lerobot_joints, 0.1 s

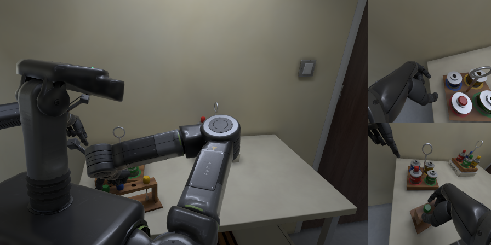R joints 114 4 -93 125 -120 87 -44, 348 125 117, 3 37 -93, 100 -7 0, 21, tips 16 21 124, 15 71 126, 6 44 74, -10 40 66, -21 39 60. L joints 127 71 -106 121 66 -77 100, 507 317 168, 25 -28 -93, -75 -66 0, 29, tips 15 -16 124, 16 -77 126, 6 -44 74, -10 -40 66, -22 -39 60. Torso joints 201. Base. Camera -221 -315 649, 87 28 -41, 32 -95 3
{"right_j1.pos": 114.1, "right_j2.pos": 4.1, "right_j3.pos": -93.2, "right_j4.pos": 124.9, "right_j5.pos": -119.8, "right_j6.pos": 86.6, "right_j7.pos": -43.7, "right_grip.pos": 22, "right_thumb_x.pos": 15.6, "right_thumb_y.pos": 20.9, "right_thumb_z.pos": 124.4, "right_index_x.pos": 15.2, "right_index_y.pos": 70.9, "right_index_z.pos": 125.8, "right_middle_x.pos": 6.2, "right_middle_y.pos": 43.5, "right_middle_z.pos": 74.2, "right_ring_x.pos": -10.0, "right_ring_y.pos": 39.8, "right_ring_z.pos": 65.8, "right_little_x.pos": -21.5, "right_little_y.pos": 39.4, "right_little_z.pos": 59.8, "left_j1.pos": 127.5, "left_j2.pos": 71.2, "left_j3.pos": -106.0, "left_j4.pos": 121.3, "left_j5.pos": 65.9, "left_j6.pos": -77.3, "left_j7.pos": 100.4, "left_grip.pos": 30, "left_thumb_x.pos": 15.0, "left_thumb_y.pos": -16.2, "left_thumb_z.pos": 124.4, "left_index_x.pos": 15.5, "left_index_y.pos": -76.9, "left_index_z.pos": 125.9, "left_middle_x.pos": 6.3, "left_middle_y.pos": -44.0, "left_middle_z.pos": 73.9, "left_ring_x.pos": -9.9, "left_ring_y.pos": -40.3, "left_ring_z.pos": 65.8, "left_little_x.pos": -21.6, "left_little_y.pos": -39.2, "left_little_z.pos": 59.7, "t1.pos": 201.4, "forward.pos": 0.0, "left.pos": 0.0, "turn_left.pos": 0.0}

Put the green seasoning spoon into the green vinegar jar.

{"right_j1.pos": 113.3, "right_j2.pos": 3.7, "right_j3.pos": -94.4, "right_j4.pos": 125.3, "right_j5.pos": -121.3, "right_j6.pos": 86.5, "right_j7.pos": -42.7, "right_grip.pos": 15, "right_thumb_x.pos": 15.5, "right_thumb_y.pos": 24.2, "right_thumb_z.pos": 124.4, "right_index_x.pos": 15.3, "right_index_y.pos": 64.8, "right_index_z.pos": 125.8, "right_middle_x.pos": 6.2, "right_middle_y.pos": 43.6, "right_middle_z.pos": 74.3, "right_ring_x.pos": -10.0, "right_ring_y.pos": 39.7, "right_ring_z.pos": 65.6, "right_little_x.pos": -21.2, "right_little_y.pos": 39.4, "right_little_z.pos": 59.8, "left_j1.pos": 127.5, "left_j2.pos": 71.2, "left_j3.pos": -106.0, "left_j4.pos": 121.3, "left_j5.pos": 65.9, "left_j6.pos": -77.4, "left_j7.pos": 100.4, "left_grip.pos": 30, "left_thumb_x.pos": 15.7, "left_thumb_y.pos": -16.1, "left_thumb_z.pos": 124.4, "left_index_x.pos": 15.5, "left_index_y.pos": -76.5, "left_index_z.pos": 125.9, "left_middle_x.pos": 6.3, "left_middle_y.pos": -43.7, "left_middle_z.pos": 73.5, "left_ring_x.pos": -9.9, "left_ring_y.pos": -40.3, "left_ring_z.pos": 65.9, "left_little_x.pos": -21.4, "left_little_y.pos": -39.3, "left_little_z.pos": 59.7, "t1.pos": 201.4, "forward.pos": 0.0, "left.pos": -0.1, "turn_left.pos": 0.0}
